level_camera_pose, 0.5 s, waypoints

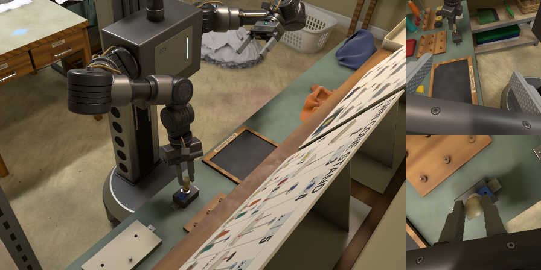R -17 885 755, 13 95 -29, -90 -1 -43, 25. L 190 672 1146, -58 48 -66, -55 36 75, 110. Base. Camera 980, 3 68 73, 100 -4 0
R496721439513595471410499457025 L547668537442548434445536575110 B500500500

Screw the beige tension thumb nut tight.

R496722439510597478412498452040 L548668537
